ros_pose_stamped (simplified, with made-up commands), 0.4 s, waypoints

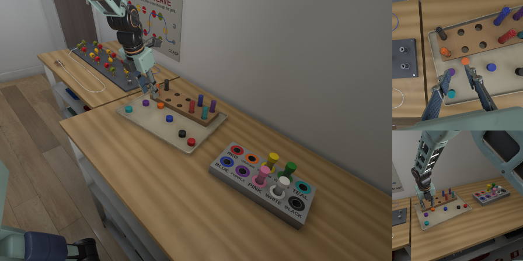R 492 449 86, 27 15 -95, 49 -87 0, 43. Base. Camera 287 -248 517, 41 64 -65, 89 -45 10
pose: {position: {x: 0.4922, y: 0.4493, z: 0.0858}, orientation: {x: -0.955, y: -0.250, z: -0.153, w: 0.040}}
gripper: {position: 0.0426}
base: {forward: 0.0000, left: 0.0000, turn_left: 0.000}

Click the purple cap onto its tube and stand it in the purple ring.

pose: {position: {x: 0.4801, y: 0.4753, z: 0.0531}, orientation: {x: -0.952, y: -0.261, z: -0.153, w: 0.042}}
base: {forward: 0.0000, left: -0.0001, turn_left: 0.000}
